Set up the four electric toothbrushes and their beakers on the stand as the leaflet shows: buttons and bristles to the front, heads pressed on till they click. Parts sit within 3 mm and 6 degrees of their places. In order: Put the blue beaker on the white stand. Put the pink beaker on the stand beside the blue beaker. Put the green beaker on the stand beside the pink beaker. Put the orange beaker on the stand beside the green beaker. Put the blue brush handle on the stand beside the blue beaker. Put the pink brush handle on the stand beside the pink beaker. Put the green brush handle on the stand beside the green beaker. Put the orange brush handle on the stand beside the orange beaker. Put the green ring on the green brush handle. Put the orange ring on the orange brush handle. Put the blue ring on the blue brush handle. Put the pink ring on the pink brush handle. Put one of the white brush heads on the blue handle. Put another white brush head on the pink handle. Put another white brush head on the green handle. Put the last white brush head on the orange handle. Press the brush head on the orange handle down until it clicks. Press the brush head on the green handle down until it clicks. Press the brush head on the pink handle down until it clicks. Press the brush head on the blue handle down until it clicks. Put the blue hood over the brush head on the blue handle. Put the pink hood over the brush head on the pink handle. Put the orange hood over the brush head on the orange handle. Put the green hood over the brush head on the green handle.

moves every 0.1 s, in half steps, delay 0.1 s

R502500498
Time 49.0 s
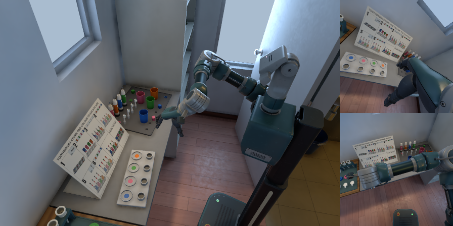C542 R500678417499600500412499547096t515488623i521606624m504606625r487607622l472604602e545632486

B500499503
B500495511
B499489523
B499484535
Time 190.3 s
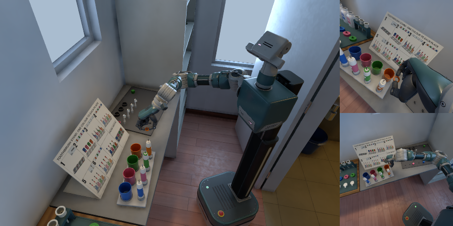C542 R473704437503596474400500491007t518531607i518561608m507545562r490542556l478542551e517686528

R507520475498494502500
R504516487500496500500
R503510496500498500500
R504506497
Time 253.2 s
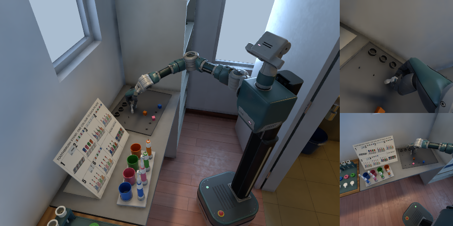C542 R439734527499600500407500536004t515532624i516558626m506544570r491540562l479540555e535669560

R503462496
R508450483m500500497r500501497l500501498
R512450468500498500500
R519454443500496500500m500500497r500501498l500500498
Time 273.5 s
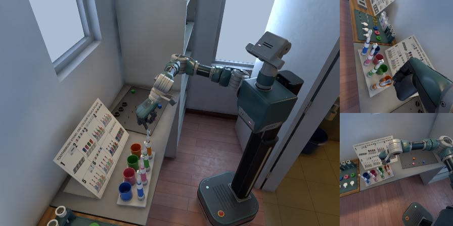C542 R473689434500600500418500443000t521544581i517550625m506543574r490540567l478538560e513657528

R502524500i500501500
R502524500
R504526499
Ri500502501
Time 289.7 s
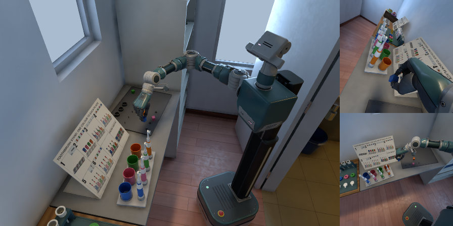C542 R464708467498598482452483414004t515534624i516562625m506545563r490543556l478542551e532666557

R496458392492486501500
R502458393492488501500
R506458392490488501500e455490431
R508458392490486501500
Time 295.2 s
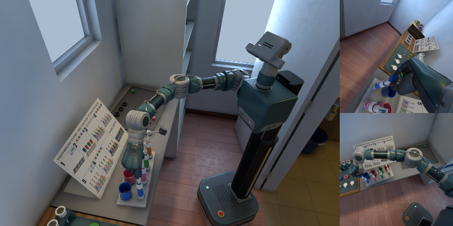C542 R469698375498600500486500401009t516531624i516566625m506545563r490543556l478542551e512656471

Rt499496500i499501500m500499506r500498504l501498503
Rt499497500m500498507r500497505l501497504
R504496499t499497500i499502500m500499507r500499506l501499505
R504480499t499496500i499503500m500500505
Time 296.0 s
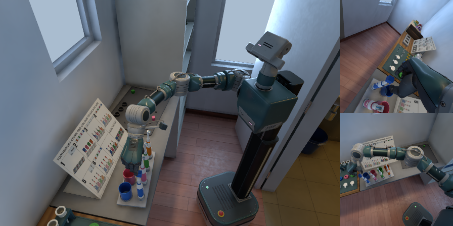C542 R469688378498600500482499402019t515523624i515571625m506543573r490541565l479539559e512651474

R492484580500516500500r500499501e485484587
R489508600500520500500e483496603
R486524607500522500500e490506608
R482536609500524498500e496514603
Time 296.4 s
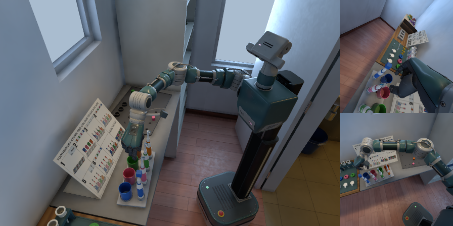C542 R466688394498600500471499404019t515523624i515571625m506543574r490540566l479539560e509649489

R482538607500526498500e503514600
R484542605500526498500e509514596
R486542605502526500500
R488544607502528500500
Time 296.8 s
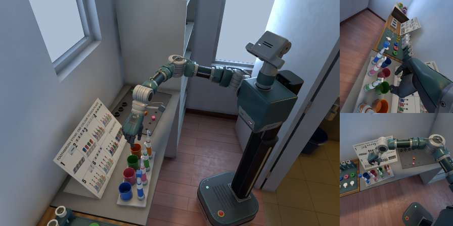C542 R462696416499600499455498411019t515523624i515571625m506543574r490540566l479539560e509651511

R490544606502528500500
R494544608500528500500
R500542607500530500500e533510580
R506544606500530498500
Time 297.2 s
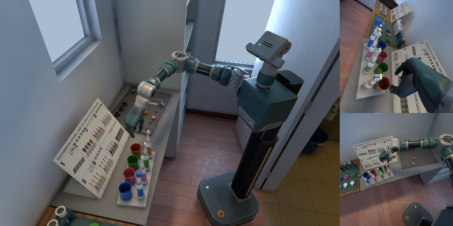C542 R459705439499600499438499422019t515523624i515571625m506543574r490540566l479539560e514654529

R512542605500530498500
R518546605502528500500
R522546604502528500500
R526544603502528500500
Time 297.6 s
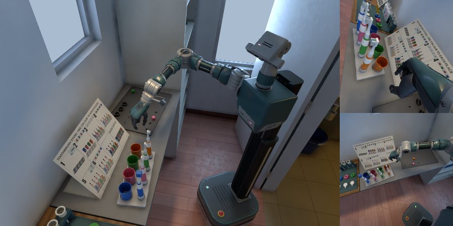C542 R461714461499600500423499436019t515523624i515571625m506543574r490540566l479539560e523657546

R530544603500528500500
R534544602500526500500e565514564
R536544600502526498500e566510560
R535542598502524498500e568510554
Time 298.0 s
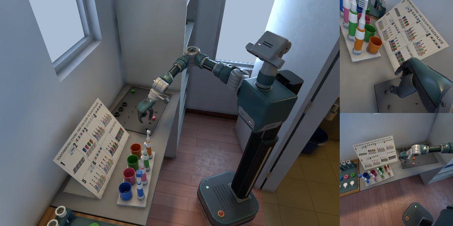C542 R468724485499600500411499455019t515523624i515571625m506543574r490540566l479539560e539662563

R535544594500522500500e567512548
R528540587500520500500
R522536578500518500500
R516532560502512500500
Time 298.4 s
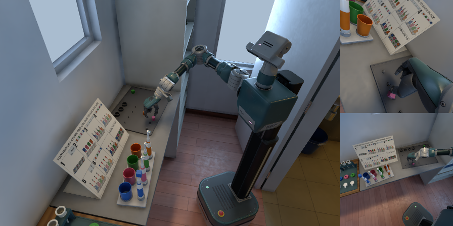C542 R473732502499600499406499467019t515523624i515571625m506543574r490540566l479539560e549663570

R512528545502510500500
R508522527500506500500
R504516518500504500500
R503510508500502500500
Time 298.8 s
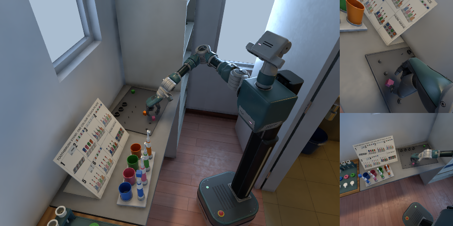C542 R474738510500600500404500472019t515523624i515571625m506543574r490540566l479539560e555664573

R502506502
hold
hold
hold
R504506497
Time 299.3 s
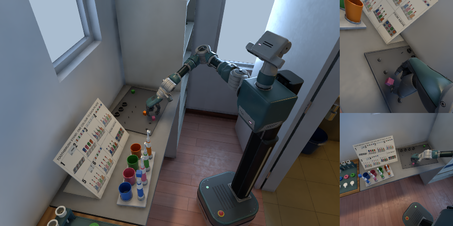C542 R474739511500600500404500473019t515523624i515571625m506543574r490540566l479539560e555664574

R504516499502500500500
R504524499
R504526499t500503500i499498500
R504524497t500505500i499496500
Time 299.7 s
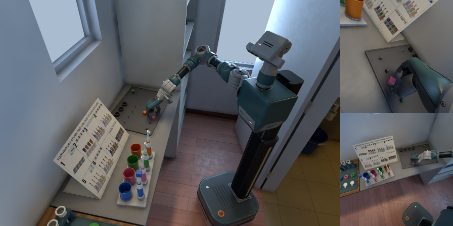C542 R475743511500600500404500473019t515523624i515571625m506543574r490540566l479539560e554665573

R504520499t500505500i500495500
R502510498t500504500i500495500
Rt500504500i500495500
Rt500504500i500495500
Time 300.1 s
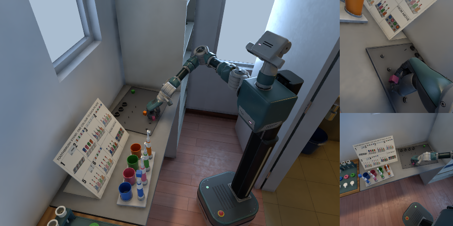C542 R475746511500600500404500473011t515529624i515566625m506543574r490540566l479539560e553665572

Rt500504500i501495500
Rt500504500i501494500
Rt500503499i500496499
Rt501511496i502489496m500500498r500501498l500500498
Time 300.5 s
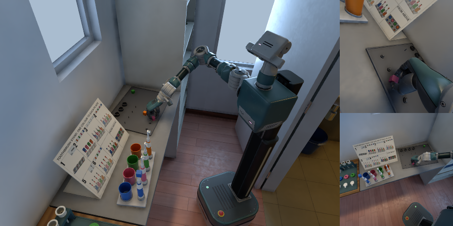C542 R475746511500600500404500473006t515531625i516562626m506543574r490540566l479539560e553665572

Rt502518493i503483493m500500497r500500497
Rt502520493i503482493m500500497r500500497l501500497
Ri503481493m500500497r500500497
R504496497m500500497r500500497l501501498
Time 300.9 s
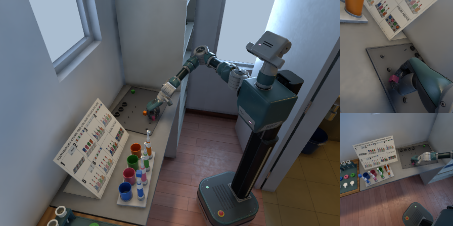C542 R475746511500600500404500473004t515533624i516561625m506543571r490540563l479539557e553665572

R503482492500498502500m500500497r500500497l501500498
R500464482498494502500m500500497r500500497l500500498
R492450459498488502500
R487444435497484504500m500500497r500501497l500500498
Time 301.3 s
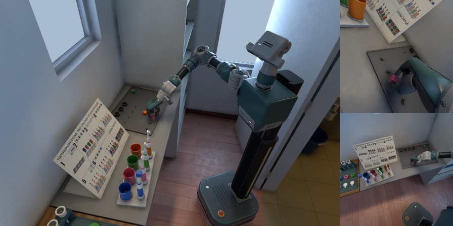C542 R474742509499600500404499471004t515533624i516560625m507544567r491540559l479540554e553665573

R476440414495478507500
R471440407495476507500m500500497l500501498
R467440404493474507500e445486465
R469440405493472507500m500501498r499501499e445484463
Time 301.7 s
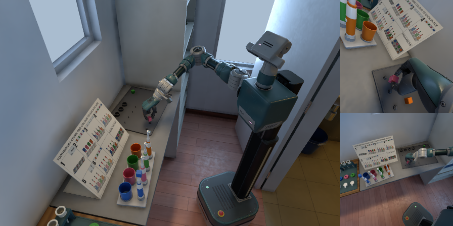C542 R469730492495600496410494456004t515533624i516560625m507544564r491541557l479540552e546664568

R469438405491470507500
R473440403491468505500m500501499r499502499l500501499
R477440402491468505500
R483438401489468506500e453484452
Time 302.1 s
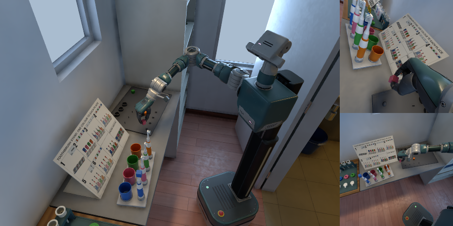C542 R463718472493599489422488439005t515533624i516560625m507545563r490542556l478541551e535661560

R491438400489468506500e455482450
R497438400489468506500e457486447
R503440399489468506500e458490445
R509440400488468504500
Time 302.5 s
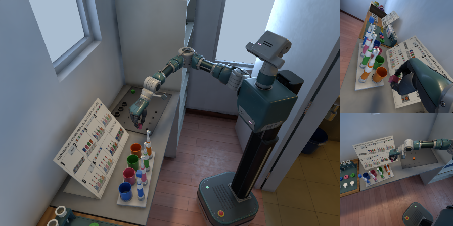C542 R460706451493598480438480424005t515533624i516560625m507545563r490543556l478542551e526658549

R515442399488468502500
R521442398488470502500
R525444398488470502500t503519494i502482493
R527444400488470502500e466498430
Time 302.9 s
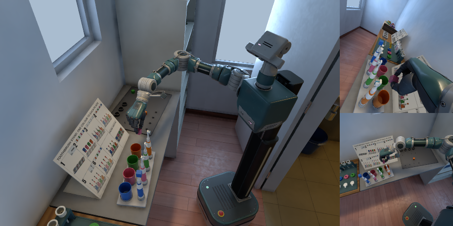C542 R463694430497596472457473414005t515533624i516560625m507545563r490543556l478542551e518657537

R525450400490472501500
R525456402490476501500
R522474408492478499500
R517488419494482499500
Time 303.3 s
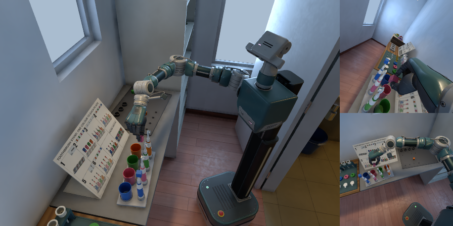C542 R468684410503594465474467409005t516533624i515560625m507545563r490543556l478542551e512656522

R510508438494486499500
R507522459496490501500
R503528479498494500500e497520480
R505520491498496500500e497514490
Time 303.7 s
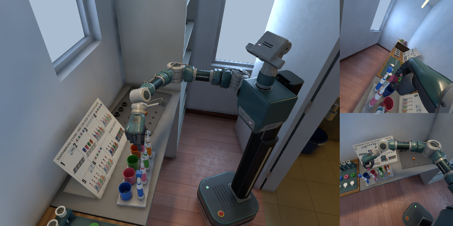C542 R470687398507593463482465408005t516533624i515560625m507545563r490543556l478542551e509661511

R504514497e499512496
R502508498e497506496
R502502498
hold
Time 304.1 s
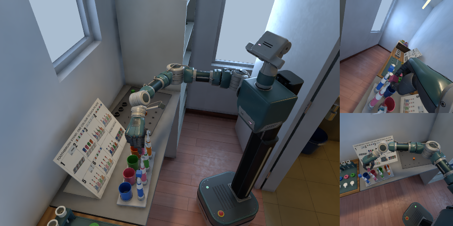C542 R470689398508592462483464408005t516533624i515560625m507545563r490543556l478542551e508662510

hold
hold
R504508499500498500500
R502514498
R503514496
